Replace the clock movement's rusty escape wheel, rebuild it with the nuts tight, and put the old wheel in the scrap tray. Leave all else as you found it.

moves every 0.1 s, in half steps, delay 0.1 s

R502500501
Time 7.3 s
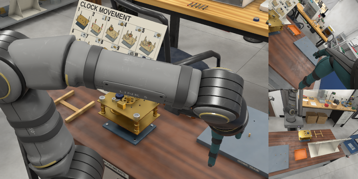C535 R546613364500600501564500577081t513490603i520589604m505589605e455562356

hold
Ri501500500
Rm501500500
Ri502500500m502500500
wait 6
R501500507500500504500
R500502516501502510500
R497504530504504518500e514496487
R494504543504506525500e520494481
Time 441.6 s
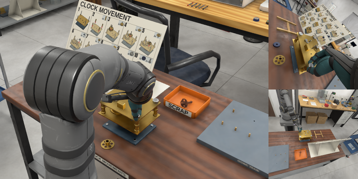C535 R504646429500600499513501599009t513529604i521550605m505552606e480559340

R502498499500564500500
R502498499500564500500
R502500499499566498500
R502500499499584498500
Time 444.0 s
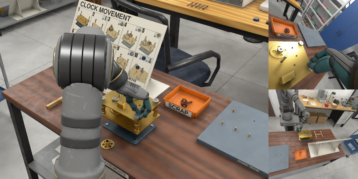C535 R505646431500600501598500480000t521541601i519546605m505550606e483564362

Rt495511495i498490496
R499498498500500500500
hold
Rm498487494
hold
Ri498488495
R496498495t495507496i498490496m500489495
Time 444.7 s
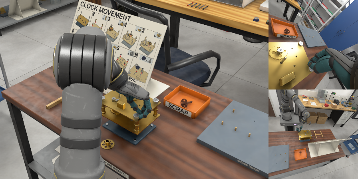C535 R505646431500600502598500480000t520542600i520547605m504549606e483564362

R494498489496498501500t494497500i499497498m500496497
R492498488496480499500t493485503i500506499m501504499
R493498490496446499500t492480505i501509500m500507500
R494498489496414499500t490477505m501507500
R497500490496396499500t488476505
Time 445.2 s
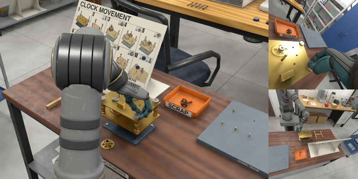C535 R505646431500600501600500490001t522539600i520552605m505553605e482563360

R497504490497390499500t485474504m500501500
R501502496500390500500t492488501
R504498499500410500500t500507500i500495500m500495500
R504498499500444500500t504510500
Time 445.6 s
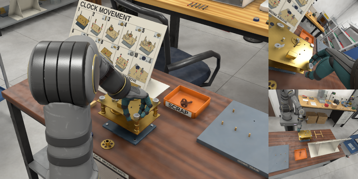C535 R504646430500600500587500549030t509514605i520556605m505557605e478560346

Rt504510500i500494500m500495500
Rt502507500i500499500m500501500
Rt501505500m500501500
Rt500505500
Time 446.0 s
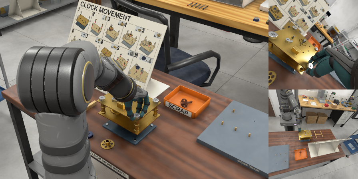C535 R504646429500600500572500569015t512526605i521553606m505554606e477559342

Rt500503499i499496499m500497499
Rt501508497i499493498m500494498
Rt501513495i498491497m499492497
Rt502515495i498490497
R502498499500522500500t501516494m499493497
R502498499500562500500m500493497
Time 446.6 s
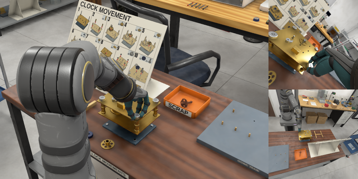C535 R504646429500600500572500569011t513528604i520552605m505552605e477559342

R503498501500598500500
R503498501500616500500t502514495
R504498499501600497500t504515494i498490496
R503498497501564497500t506514495i498492497
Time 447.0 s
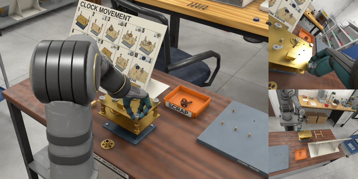C535 R504646430499600500595501530009t509529604i521550605m505552605e480561350

Rt509516494i498492497m500492496
Rt511519493i497491497m500491496
Rt511521492i497489496m499491496
hold
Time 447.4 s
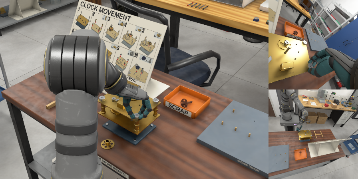C535 R504646429500600500600500503008t508530603i521550605m505551604e482562356

R503498501498506501500i497488495
R503498501501540502500i497487495m500494498
R503498501501580502500
R503498501501610502500
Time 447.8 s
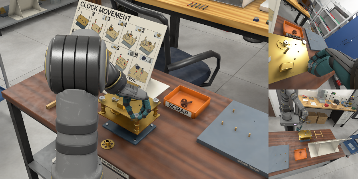C535 R504646429500600500600500491007t508530604i521551605m504549604e483564361

R503500501500616500500t512520492
R503500501500584500500
R501498502499546498500t509520492m500492496
R503498503
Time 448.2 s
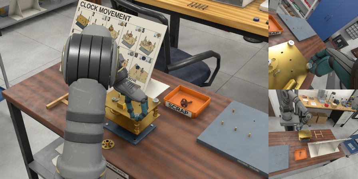C535 R504646429500600500581500441003t505533602i521550605m505546603e485568370

hold
hold
R503500501
hold
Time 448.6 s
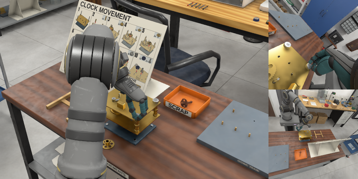C535 R504646429500600500576499435000t505541600i520550605m505547603e485569372

hold
hold
R502500499500500500500
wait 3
Ri497487496m500492497
Rt509508497i498489496m500494497
Rt508497501i499497498m500501499
Rt507485504i500506499m500508501
Rt507481504i500508500m500510501
R501500504t508479504i500509500
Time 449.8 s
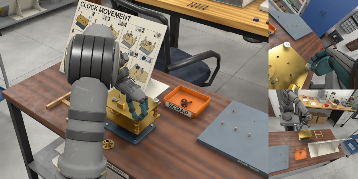C535 R504645428500600499576499435000t506538600i520550605m505550604e485569371

Rt508480504i500505501
Rt507485502i500501500
Rt501498500
Rt498504500
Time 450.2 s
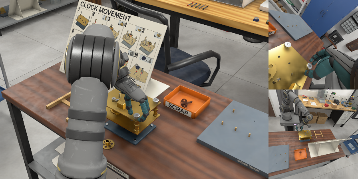C535 R504646429500600500576499435030t515516605i520558605m506558605e485569372

Rt497506500
hold
hold
hold
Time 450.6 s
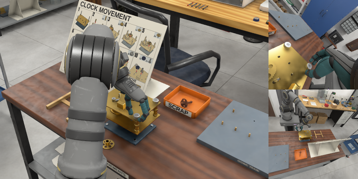C535 R504646429500600500576499435025t513520605i520558605m506558605e485569372

R503500501
R503502503501492502500t500507499i499498500m500498500
R503502503501458502500t500501499i500499500m500499500
R503500501501418502500t501507498i500497499m500497499
R501498497500390500500t500498500i501500500m500500501
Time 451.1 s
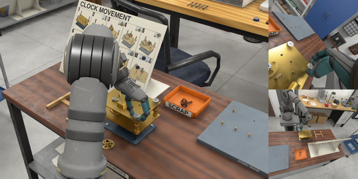C535 R504646430500600500583500445020t513524604i520556605m506557605e485569371

R499498498500378500500i500501501m500500501
R499498498500376500500i500501501
R501500497500374500500
R501500497500374500500
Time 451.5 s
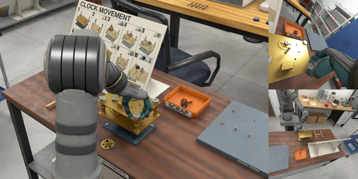C535 R504646430499600500599501512021t513523604i520557606m506556606e482562357

R501500497500378500500
R501498497500390500500
R502498499503406501500
R503498501503418501500t500501501i500497500m500497500
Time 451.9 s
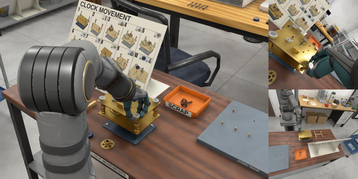C535 R504646429500600499568501573022t513522604i520557606m506556606e477559343

R505498503503442501500t500504501i500494500m500494500
R505498503502468499500t500505500i500494500m500496500
Rt500506499i500499499m500500499
Rt500506499
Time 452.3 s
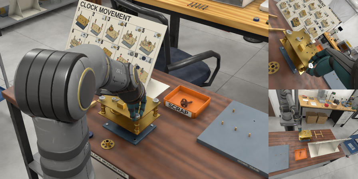C535 R504646430500600500543500591014t513526605i521553606m506553606e477559339

Rt500503499i499496499m500497499
R502498499t501510497i499491498m500492498
Rt502518493i498486496m499488496
Rt503522491i498486495m499488495
R501498497500508500500
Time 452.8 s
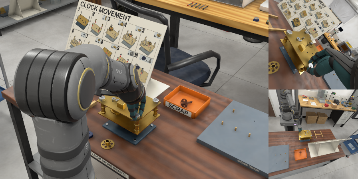C535 R504646430500600500542500591011t512528604i521551605m506551605e477559339

R501500497500530500500i497489496
R502500499500550500500
R502498499500566500500
R504498499500570500500
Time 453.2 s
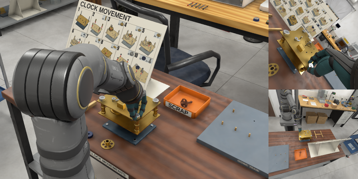C535 R504646429500600500553500584009t511529604i521550605m505552605e477559340

R504498499499572498500t507520492m499487494
R504498499501564497500
R502498499501542497500t509520492i497488496
Rt510518493i497489496m500491496
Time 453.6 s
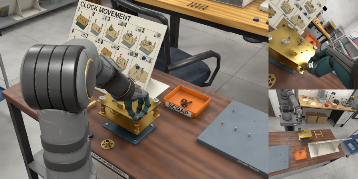C535 R504646429500600500582500557008t508530603i521550605m504550605e478560345

Rt511520491i497488495m500490495
hold
Rt508521491
R504498499501504502500
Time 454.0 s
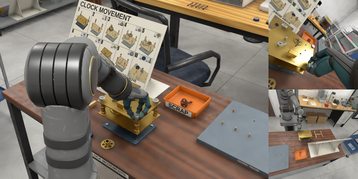C535 R504646430501600500587499550008t512529604i521550605m504550605e478560346

R504498499501528502500
R502498499501560502500
R502498499500586500500
R504498499500596500500
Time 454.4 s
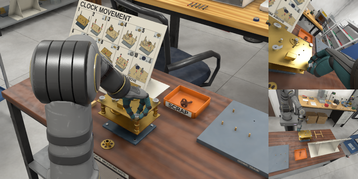C535 R504646430500600500595500532008t511529604i522549605m504551605e479560349

R504498499500574500500
R503498497500542500500
Rt511520492i496490496m501487494
hold
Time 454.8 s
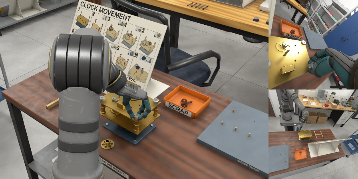C535 R504646430500600501600500493008t508530603i522548604m504552605e483563359

R503498495498502501500t513521491
hold
hold
hold
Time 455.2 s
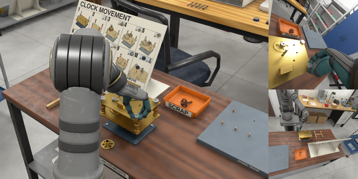C535 R504646429500600500600500492009t510529604i520551605m506550605e483563359

Rt512521491i497487495m498489494
Rt510518493i497489496m498490495
Rt504508498i499495498m499496498
R503498501500498500500t499500500i501500500m501501500
R503500501500468500500t500499500i500501500m501502500
R503500501500428500500t501498500i500502500m501502500
R502500499500396500500t501498500i500502500m501502500
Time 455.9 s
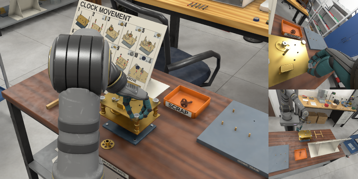C535 R504646430500600500600500502013t509527604i520552606m506552605e483563358

R501500497500382500500t501496500i500504500m501504500
R501500496500384500500t502496500m500504500
R499500498501390502500m499503500
R499498498501400502500t502499500
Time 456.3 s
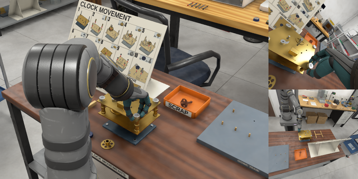C535 R504646429500600499578501563021t511523604i520556606m507556605e478560345

R502498499501414502500m499500500
R504498501502424499500
R505498503502432499500
R504498501502432499500
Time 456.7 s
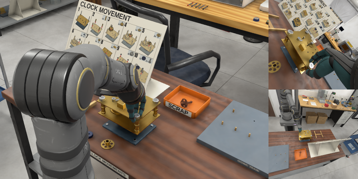C535 R504646429499600499537501593022t512522604i520556606m506557605e477559339

R503500501500428500500
R503498501500424500500
R501498504503430501500t501503500i500495499m500496500
R501498504504452501500t501504500i500494499m500495500
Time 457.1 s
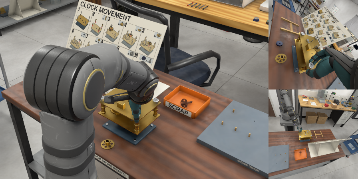C535 R504646429500600498497502600022t512522604i520556606m506557605e480559341

R501498502i500494500m500495500
Rt500503500i500501500m500495500
Rt500503500m499500500
Rt500504499i499496499m499497499
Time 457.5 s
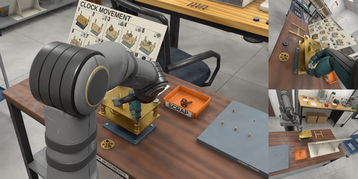C535 R504646430500600500482500598014t513526604i521553605m506552606e481560344

Rt501511496i498492498m499493496
Rt501509497m500493497
R502500499498502501500t501509497i499494498
R502500499498520501500t501512496i499493498m500493497
R501500497497548499500t501513496m500492497
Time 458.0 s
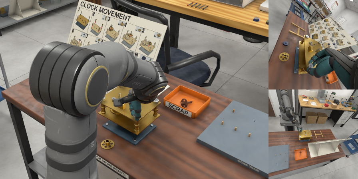C535 R504646429500600500484500599011t513527604i520551605m505552605e481560344

R501500497499570498500
R502498499502576499500t502514495i498492497m500491496
R502498499502572499500t503515495i498491497m499489495
R504498499502566499500t504517493i498490496m499487494e474500498
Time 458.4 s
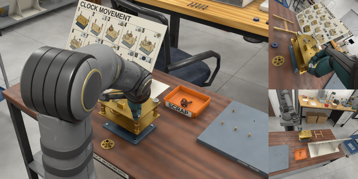C535 R504646429500600499520501598010t511529603i520550605m506553606e480559340

R506498498502546499500m499486494
Ri499492497
Rt506517493
Ri499493498m498486493
